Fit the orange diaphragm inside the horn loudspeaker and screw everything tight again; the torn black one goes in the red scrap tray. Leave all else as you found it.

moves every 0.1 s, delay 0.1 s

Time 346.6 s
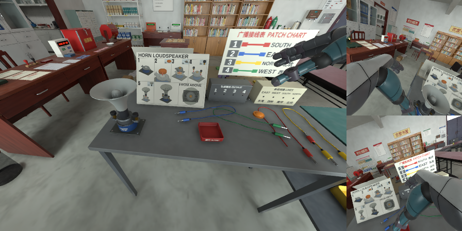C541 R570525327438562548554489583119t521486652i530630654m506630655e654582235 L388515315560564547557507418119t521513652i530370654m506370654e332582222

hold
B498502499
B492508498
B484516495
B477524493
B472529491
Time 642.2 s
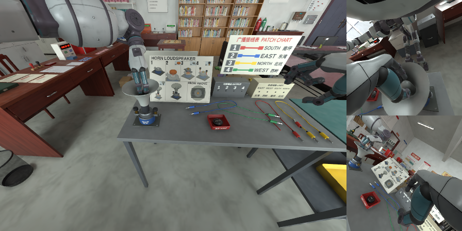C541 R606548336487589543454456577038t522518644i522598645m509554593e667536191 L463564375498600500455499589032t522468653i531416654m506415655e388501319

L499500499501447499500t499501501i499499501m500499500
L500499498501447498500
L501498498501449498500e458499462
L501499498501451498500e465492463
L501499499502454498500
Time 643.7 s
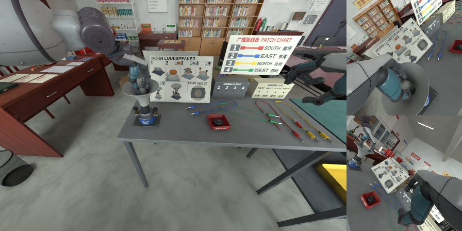C541 R606548336487589543454456577038t522518644i522598645m509554593e667536191 L463564375500600499467499406035t521470654i530415655m506414655e353506292

L500500502501453501500e526510532
L501500502501450502500
L502499502500448502500e545481536
L501500501500447502500e549477534
L500499501500447503500e550480532
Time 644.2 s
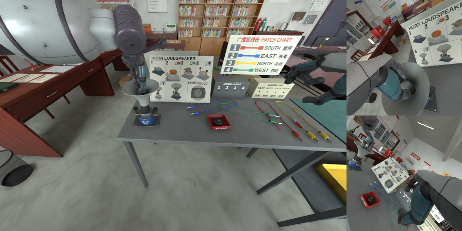C541 R605548336487589543454456577038t522518644i522598645m509554593e667536191 L463564376503600499554498416035t521470654i530415655m506414655e367507307

L500500501499448503500e551476527
L500501501499448503500t500498500i500501500e552465519
L499501501499447503500i500502500m500502500e550465514
L499502501499455503500e541470508
L499504501499475502500
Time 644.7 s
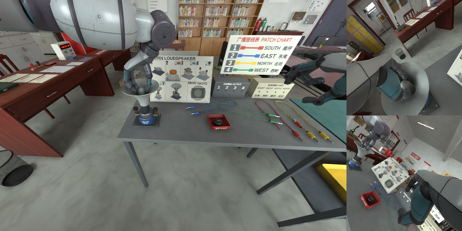C541 R605548336487589543454456577038t522518644i522598645m509554593e667536192 L463564376501600500600499496032t521468654i530416655m506415655e392493318

L499505500
L499504500
L500503500i500501500m500503500
Lm500505500
L500502500m500505500
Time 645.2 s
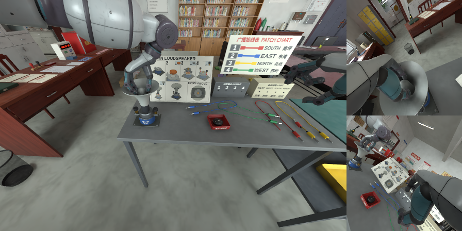C541 R605548336487589543454456577038t522518644i522598645m509554593e667536191 L463566376500600500600500509031t521469654i530417655m506417655e398490320

Lt501488497i500508498m500503499
Lt502472492i500518495m501507497
Lt504459485i500526491m501512495
Lt504459484
Li499526490m500514494
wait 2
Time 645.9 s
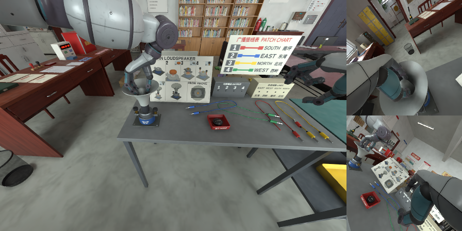C541 R605548336487589543454456577038t522518644i522598645m509554593e667536191 L463566376500600500600500509026t521466653i531419654m505419654e398490320

L499501500500521500500t505460484e488495492
L500502500500543499500
L500502499500552499500e464497479
L500502499500553499500
L500502499500553499500e447527478
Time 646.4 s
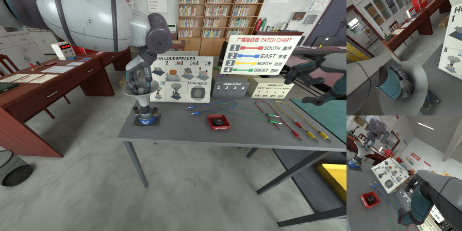C541 R605548336487589543454456577038t522518644i522598645m509554593e667536192 L464566376500600499588500452026t522465653i531419654m505419654e390489315

L500502499500553499500e441544478
L499502499500553498500
L499502499500553498500
L499501499500550498500e458523467
L499501499500547498500
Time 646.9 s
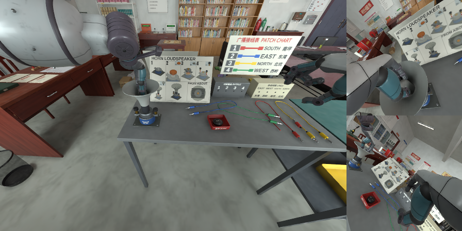C541 R606548336487589543454456577038t522518644i522598645m509554593e667536192 L464567376498600499510499401026t522466653i531419654m505419654e364504303

L499501499500544498500
L499501499500541498500e480517482
L499501499500538498500
L499501500500537499500
L499501500499537499500
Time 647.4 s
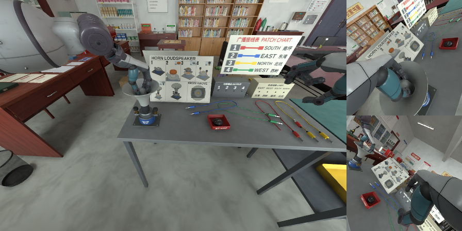C541 R606548336487589543454456577038t522518644i522598645m509554593e667536191 L463566375499600500439500421026t522465653i531419654m505419654e351513292

L499501500499536499500e502511506
L499501501499536499500
L499501501499537500500e511509516
L499501501499539500500
L499501501499543500500e522506526
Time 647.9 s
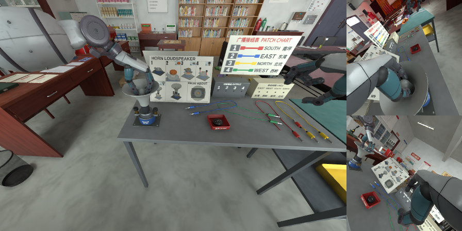C541 R606548336487589543454456577038t522518644i522598645m509554593e667536191 L463567375499600500403500477025t522465653i531419654m505419654e353519296

L499501501499547500500
L499501501499550500500e535504535
L499501502499552500500t503461484m502513495
L499501501499553501500e544501537
L499501501499549501500t498462485i499528490e544493531
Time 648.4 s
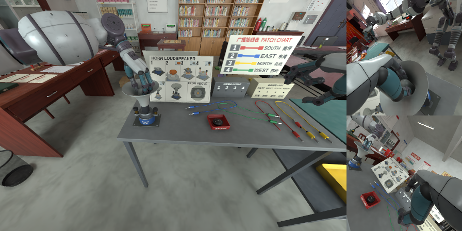C541 R606548336487589543454456577038t522518644i522598645m509554593e667536191 L462567375501600501421501561025t527465653i530418655m505420654e368523311

L499501500499532502500
L498501500500513502500t491463485
hold
Lt489463485
L499501500t492472490i499521493m501509496
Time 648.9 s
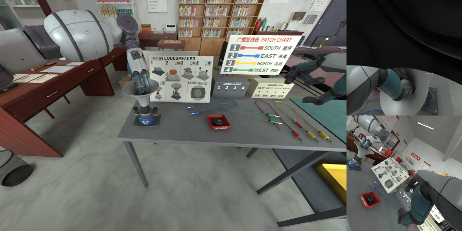C541 R605548336487589543454456577038t522518644i522598645m509554593e667536192 L463566376501600500448501585023t532463653i531419654m505421654e379521320

L499500500t496490498i499507498m501503499
L499498500t500501500i500499500m500499500
hold
L499497501
L499495500
L500494500t500502500i500499500m500499500
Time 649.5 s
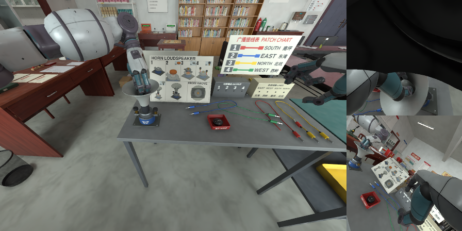C541 R605548336487589543454456577038t522518644i522598645m509554593e667536191 L462566375500600500449500586026t532465653i531417655m505419654e380520320

L500492500t498507500i500494500m500494500
L500490500t494509500i500492500m501491500
L500487500t492507500i499495500m501493500e502492500
L500484500t493504500e503489500
L500479500t495501500
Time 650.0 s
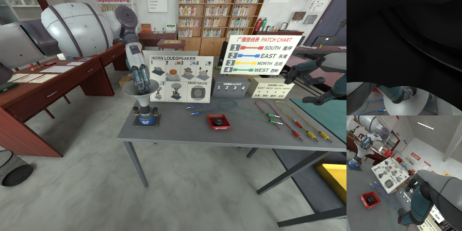C541 R606548336487589543454456577038t522518644i522598645m509554593e667536191 L462561375500600500449500586041t527472653i531410655m506411654e380518319

L498477499501498500500t497502500i500499500m500499500
L490477496503491501500t498505500i500495500m500495500
L481481492506484501500t499508500i500492500m500492500
L470485487511476499500t500508500i500492500m500492500e451493460
L463489483514469497500e438499445
